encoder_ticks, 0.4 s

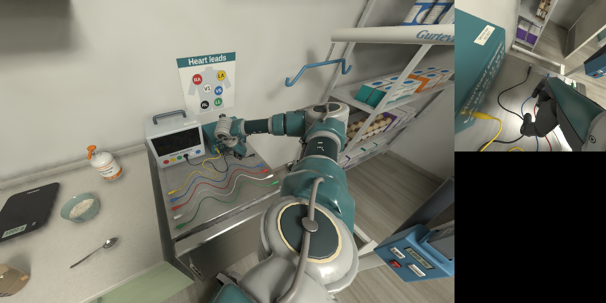R joints 83 87 -103 103 -115 84 -26, 402 -513 923, 32 9 -94, -59 -76 -27, 23, tips 16 20 107, 17 73 107, 7 43 73, -10 40 64, -22 39 58. Torso joints 751. Base. Head -53 44. Camera 101 -72 1476, 43 -57 -70, -80 -60 0
2997,3039,872,3217,738,3004,1753,23,16,20,107,17,73,107,7,43,73,-10,40,64,-22,39,58,751,0,0,2048,1445,2551

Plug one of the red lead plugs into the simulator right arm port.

2971,3068,872,3242,747,3098,1903,23,16,21,107,17,73,108,7,44,74,-10,40,65,-22,39,59,751,0,0,2048,1446,2551
